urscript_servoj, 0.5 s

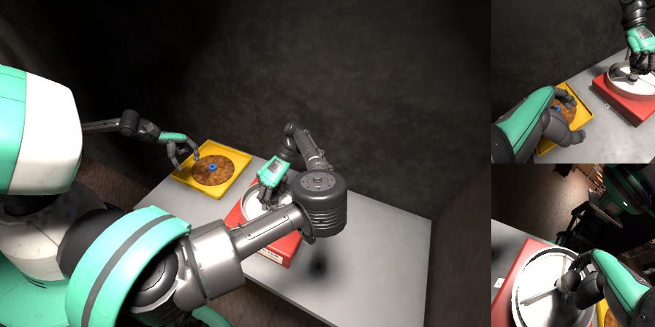R joints 97 39 -110 72 126 -99 -131, 452 -227 157, 0 -1 -100, -94 33 0, 38, tips 15 20 124, 24 73 125, 6 74 125, -10 40 60, -21 40 55. L joints 55 63 -59 129 61 -56 58, 417 81 206, -11 -40 -91, -97 25 0, 51, tips 15 -14 125, 23 -80 126, 7 -80 125, -10 -40 66, -21 -39 60. Torso joints 324. Base. Camera -40 -416 804, 63 37 -69, 48 -87 -2
servoj([1.6962, 0.6852, -1.9185, 1.2600, 2.2041, -1.7311, -2.2824]) # right
rq_move(154) # right
set_thumb([0.015, 0.020, 0.124]) # right
set_index([0.024, 0.073, 0.125]) # right
set_middle([0.006, 0.074, 0.125]) # right
set_ring([-0.010, 0.040, 0.060]) # right
set_little([-0.021, 0.040, 0.055]) # right
servoj([0.9622, 1.1007, -1.0337, 2.2580, 1.0602, -0.9799, 1.0154]) # left
rq_move(119) # left
set_thumb([0.015, -0.014, 0.125]) # left
set_index([0.023, -0.080, 0.126]) # left
set_middle([0.007, -0.080, 0.125]) # left
set_ring([-0.010, -0.040, 0.066]) # left
set_little([-0.021, -0.039, 0.060]) # left
set_torso([0.324])
set_base([0.000, 0.000, 0.0000])

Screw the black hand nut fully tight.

servoj([1.7721, 1.0906, -1.9690, 1.6651, 2.2557, -1.0555, -1.3266]) # right
rq_move(194) # right
set_thumb([0.019, 0.051, 0.115]) # right
set_index([0.022, 0.058, 0.122]) # right
set_middle([0.005, 0.058, 0.120]) # right
set_ring([-0.010, 0.041, 0.057]) # right
set_little([-0.021, 0.041, 0.052]) # right
servoj([0.9646, 1.0997, -1.0326, 2.2564, 1.0634, -0.9821, 1.0138]) # left
rq_move(118) # left
set_base([0.000, 0.000, -0.0001])
